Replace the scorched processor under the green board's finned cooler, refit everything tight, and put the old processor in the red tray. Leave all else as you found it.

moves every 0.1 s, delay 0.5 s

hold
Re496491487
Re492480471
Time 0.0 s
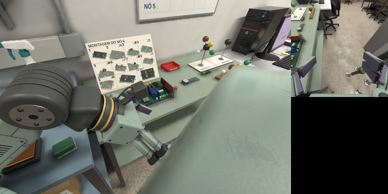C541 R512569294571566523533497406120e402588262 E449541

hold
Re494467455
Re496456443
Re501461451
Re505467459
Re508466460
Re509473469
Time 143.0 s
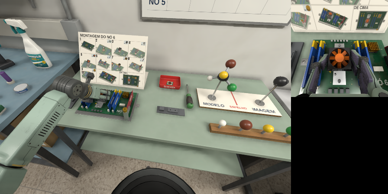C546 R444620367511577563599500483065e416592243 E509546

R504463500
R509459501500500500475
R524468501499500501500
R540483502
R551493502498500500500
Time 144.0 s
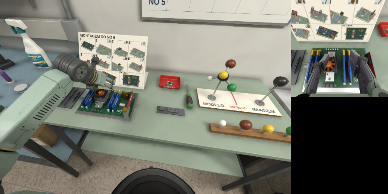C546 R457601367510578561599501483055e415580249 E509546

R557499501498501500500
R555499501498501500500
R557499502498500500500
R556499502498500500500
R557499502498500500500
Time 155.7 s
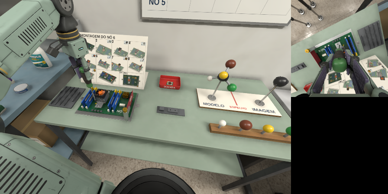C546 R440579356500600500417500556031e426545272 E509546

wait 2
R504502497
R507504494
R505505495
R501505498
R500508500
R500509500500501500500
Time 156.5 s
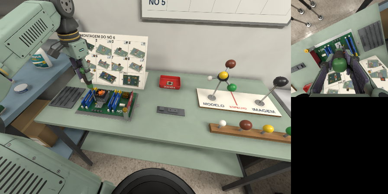C546 R440580356500600500417500556031e426546272 E509546

R501506500500508500500
R501503500499519500500
R501503500499535500500
R501503499499548500500e500501499
R501503498500556500500
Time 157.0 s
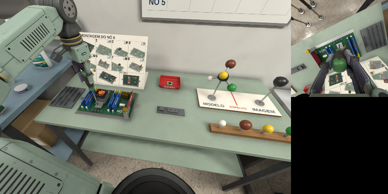C546 R442583355500600500417500556031e425547270 E509546

R500503498500556500500e498505499
R500503499499556500500e500498499
R500503498499556500500
R500503498499556500500e499501498
R499503498499556499500e500499498
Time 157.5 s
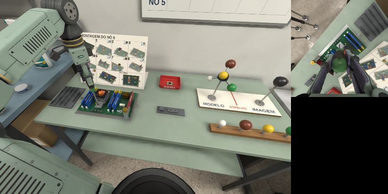C546 R442583355499600500453500588031e424548270 E509546

R498503498499557499500
R498503498499557500500e499501498
R498503499499557500500e500499500
R498503499499557500500e499502501
R498503500499557500500e500499500
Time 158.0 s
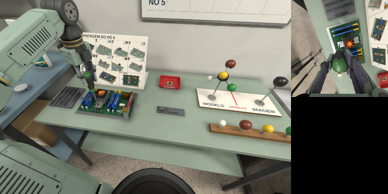C546 R443583354499600500552500585031e424549270 E509546

R498503500499556500500
R498503500499557500500e500501501
R498503501499556500500e501498500
R498503501499557500500
R499503501499555500500e501499501
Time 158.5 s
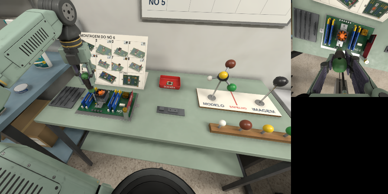C546 R442583353500600501600500496031e423550269 E509546

R499503501499556500500
R499503501499557500500e500502502
R500503502499556500500e501498500
R500503502499557500500
R500503502499556500500e500503503
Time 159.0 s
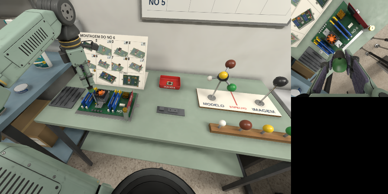C546 R441584354500600500547500412031e423550269 E509546

R501503501499557500500e501497500
R501503501500557500500
R501503501500553500500
R501503501499533500500
R500503500500513500500
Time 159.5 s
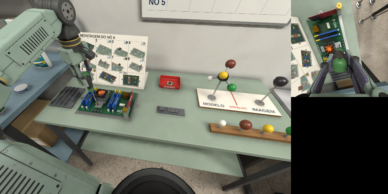C546 R441583354500600500448500415031e424550270 E509546

hold
R500503500500500500500
hold
hold
R499498500500481500500
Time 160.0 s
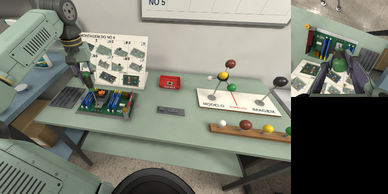C546 R441584355500600500401500488031e424552272 E509546

R498493499500461500500e504485496
R499492499500448500500e505482493
R499496498500443500500e505483493
R499500498500441500500e504487494
R500500498500440500500e501494496
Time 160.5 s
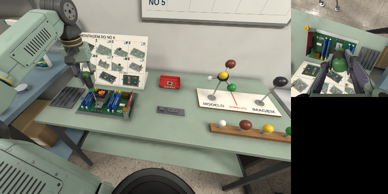C546 R441584355500600500401500490031e423552272 E509546

R500500498500440501500e500497497
R500500499500441501500e500499498
R501500499501440500500e499502498
R502500499501439500500e499501498
R502500498500441500500e499501499
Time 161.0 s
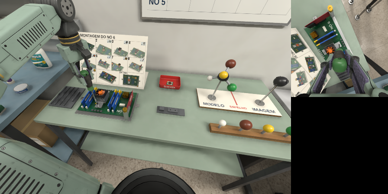C546 R441581354500600499448499414031e426544269 E509546

R502500499500441500500e500500500
R502500500500440500500e500501501
R502500500500440500500e501499501
R502500501500441500500e500500501
R501500501500440501500e500500501
